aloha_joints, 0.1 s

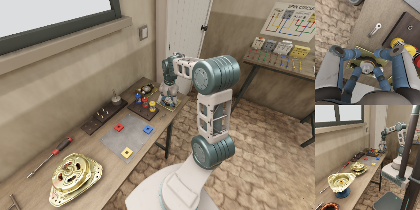R joints 73 -67 15 106 5 54 -18, 493 -225 940, 9 -6 -99, 99 13 8, 50, tips 0 -35 158, 35 0 157, 0 34 157, -34 0 158. Torso joints 560. Base. Camera 9 124 1532, 60 -34 -73, -49 -87 0
[1.283, -1.164, 0.258, 1.850, 0.085, 0.936, -0.317, 0.31, 0.000, -0.035, 0.158, 0.035, 0.000, 0.157, 0.000, 0.034, 0.157, -0.034, 0.000, 0.158, 0.560, 0.000, 0.000, 0.000]

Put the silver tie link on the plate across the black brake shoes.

[1.280, -1.199, 0.174, 1.963, 0.068, 0.916, 0.077, 0.32, 0.000, -0.035, 0.158, 0.035, 0.000, 0.157, 0.000, 0.035, 0.157, -0.035, 0.000, 0.158, 0.560, 0.000, 0.000, 0.000]
